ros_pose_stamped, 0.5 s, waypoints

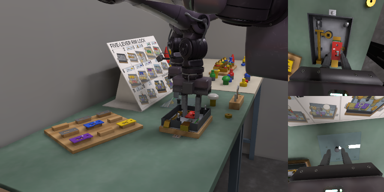R 539 -96 897, 0 0 -100, 38 -92 0, 34. L 320 77 908, 0 1 -100, -92 -38 -1, 29. Base. Camera -214 708 1208, 74 -61 -28, -64 -77 -2
right_pose: {position: {x: 0.5385, y: -0.0963, z: 0.8971}, orientation: {x: 0.981, y: 0.196, z: 0.000, w: 0.001}}
right_gripper: {position: 0.0339}
left_pose: {position: {x: 0.3197, y: 0.0768, z: 0.9081}, orientation: {x: -0.831, y: 0.556, z: 0.000, w: 0.004}}
left_gripper: {position: 0.0295}
base: {forward: 0.0000, left: 0.0000, turn_left: 0.000}

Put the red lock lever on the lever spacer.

right_pose: {position: {x: 0.5385, y: -0.0964, z: 0.8970}, orientation: {x: 0.981, y: 0.196, z: 0.000, w: 0.001}}
left_pose: {position: {x: 0.3210, y: 0.0783, z: 0.9065}, orientation: {x: -0.831, y: 0.556, z: 0.000, w: 0.004}}
left_gripper: {position: 0.0000}
base: {forward: -0.0001, left: 0.0000, turn_left: 0.000}
